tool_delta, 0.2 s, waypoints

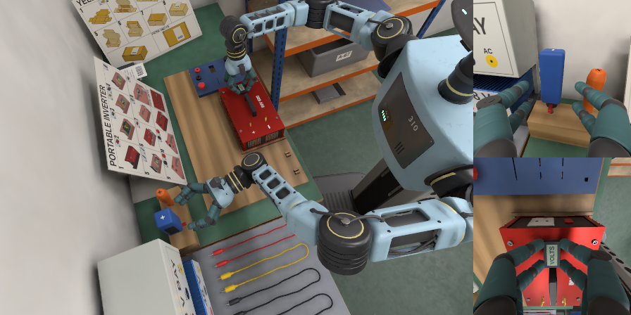R -34 800 673, 6 99 -14, 94 0 35, 21, tips 19 -19 130, 19 18 130, -19 18 130, -19 -18 130. L -177 731 192, -85 16 -50, -51 0 86, 66, tips 18 41 131, 19 -41 131, -19 -41 131, -19 41 131. Base. Camera 896, -6 90 43, 100 6 0

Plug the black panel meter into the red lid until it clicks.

R500499498501508500485t500511496i500482493m500481493r500518493 L500500500500500500501t500501500i500500500m500500500r500500500 B500500500
